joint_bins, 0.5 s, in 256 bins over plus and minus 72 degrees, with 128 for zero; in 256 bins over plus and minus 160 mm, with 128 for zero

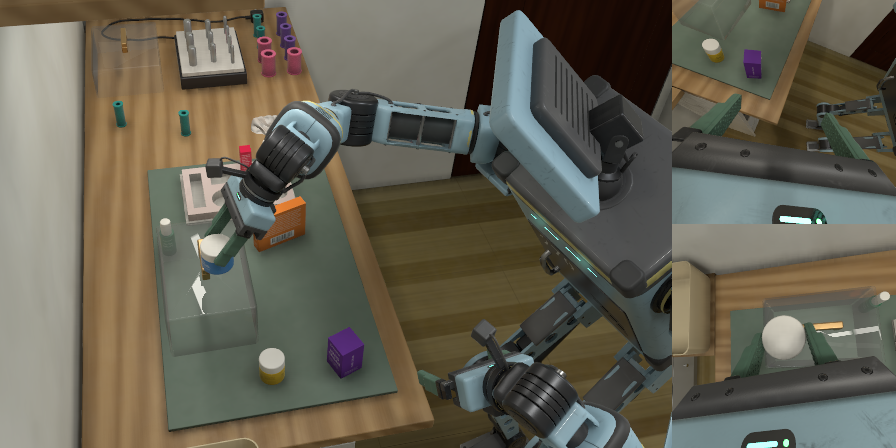R joints 128 36 -70 78 -118 89 47, 713 -268 218, 57 -8 -82, -15 -99 0, 55. L joints 99 40 -37 106 -70 90 -33, 485 119 206, -8 -75 -66, -99 12 -2, 110. Torso joints 305. Base. Camera 1017 597 1155, -38 -61 -70, -87 49 4

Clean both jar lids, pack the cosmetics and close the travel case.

123 157 134 147 133 129 123 117 128 128 128 128 128 128 128 255 128 128 128 128
